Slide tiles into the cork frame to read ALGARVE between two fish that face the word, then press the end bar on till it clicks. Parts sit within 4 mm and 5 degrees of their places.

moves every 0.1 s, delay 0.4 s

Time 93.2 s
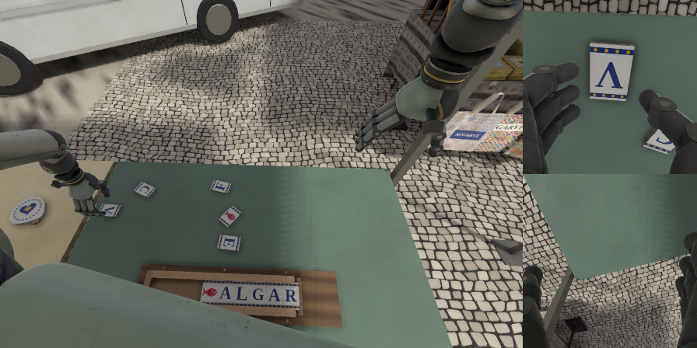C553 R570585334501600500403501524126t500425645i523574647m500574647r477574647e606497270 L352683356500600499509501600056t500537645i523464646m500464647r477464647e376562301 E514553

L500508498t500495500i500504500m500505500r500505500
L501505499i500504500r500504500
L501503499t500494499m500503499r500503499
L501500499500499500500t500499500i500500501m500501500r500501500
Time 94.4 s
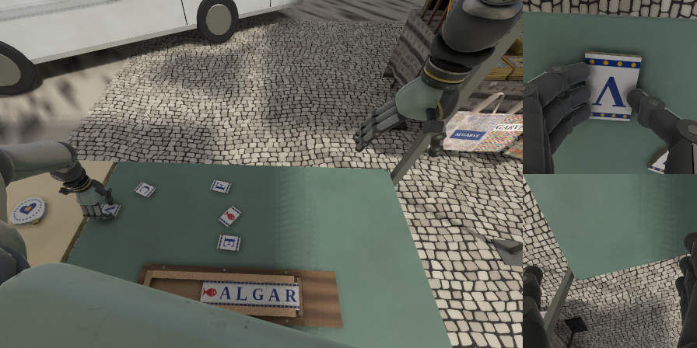C553 R570585334501600500403501524126t500425645i523574647m500574647r477574647e606497270 L352693356500600499509501600031t500524644i523474646m500475646r477475646e381570304 E514553

hold
L500498498
L501495498
L501492499
L501493499
hold
L501498498
hold
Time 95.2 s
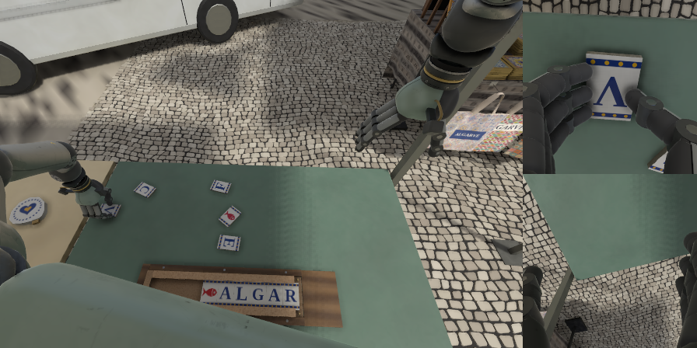C553 R570585334501600500403501524126t500425645i523574647m500574647r477574647e606497269 L353692356500600499509501600030t500524644i523475646m500476646r477476646e380570303 E514553

L501497499
L501494499
L502490498
L506484496500499500500
L513480494500497500500
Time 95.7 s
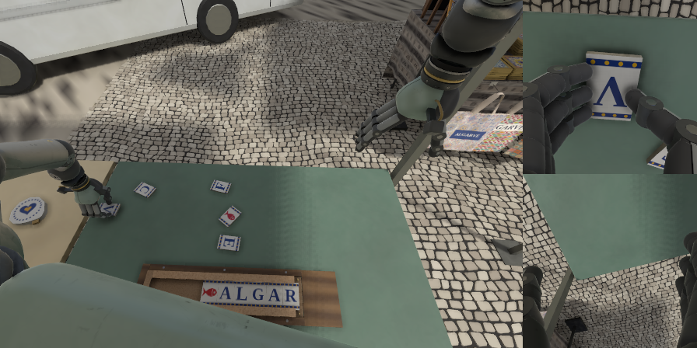C553 R570585334501600500403501524126t500425645i523574647m500574647r477574647e606497269 L352691356500600499509501600030t500524644i523475646m500476646r477476646e379568303 E514553

L525483489500494500500
L535490485500491500500
L547494480500488500500
L557497477500486500500
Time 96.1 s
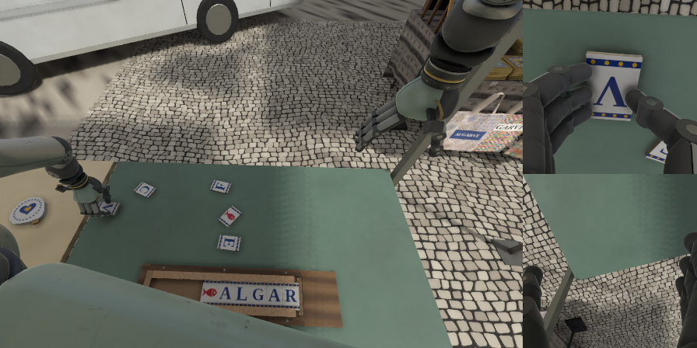C553 R570585334501600500403501524126t500425645i523574647m500574647r477574647e606497269 L353687356500600499508501600030t500524644i523475646m500476646r477476646e377565301 E514553

L561498475500484500500
L565499473500483500500
L564499473500484500500
L564499473500484500500
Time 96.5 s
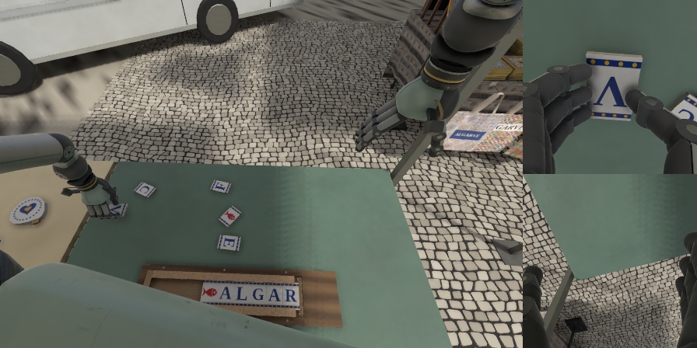C553 R570585334501600500403501524126t500425645i523574647m500574647r477574647e606497270 L368683350500600499495501600030t500524644i523475646m500476646r477476646e370558294 E514553

L564498473500483500500
L563498474500483500500
L563499473499483499500e518509523
L563499474500483499500e523511527
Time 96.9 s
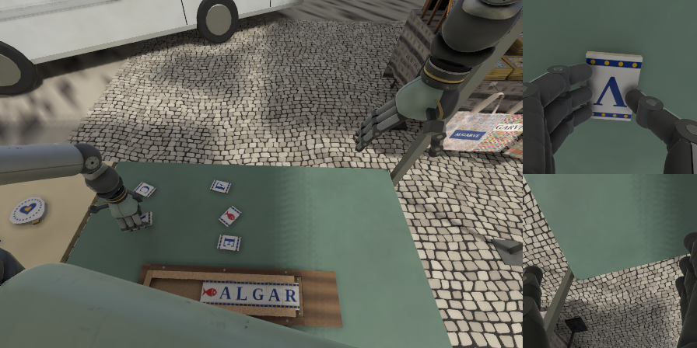C553 R570585334501600500403501524126t500425645i523574647m500574647r477574647e606497270 L395683339500600499471500596030t500524644i523475646m500476646r477476646e368558291 E514553

L564499474500483500500e528518528
L563499473499484500500e533521529
L563499474500483500500e540521531
L562499475500483500500
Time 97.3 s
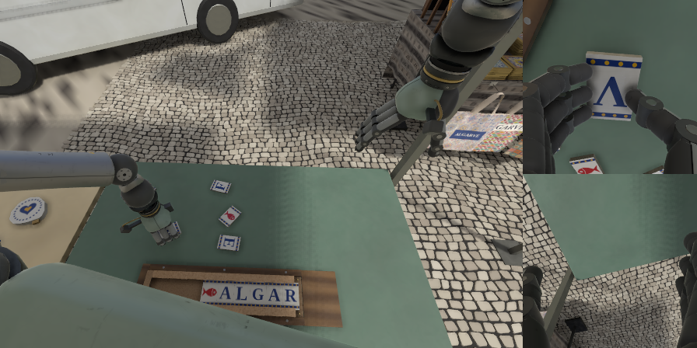C553 R570585334501600500403501524126t500425645i523574647m500574647r477574647e606497270 L423682327500600499448501585030t500524644i523475646m500476646r477476646e373562298 E514553

L563499474500483500500
L562499473500483500500
L563499474500483500500
L564500474500483500500e568522517
